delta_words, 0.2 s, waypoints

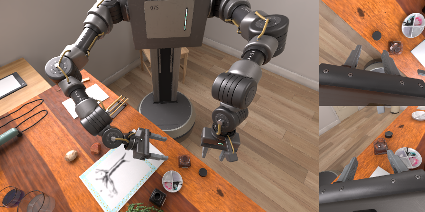R 4 624 272, 89 46 -1, 3 -9 -100, 72. L 179 584 224, -3 98 -18, -98 1 22, 50. Camera 1444, -2 79 61, 100 2 0

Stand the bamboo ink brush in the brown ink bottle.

R left 40 up 20 away 50 tipnear 8 ccw 6 tipleft 12 L right 40 up 30 away 30 tipaway 0
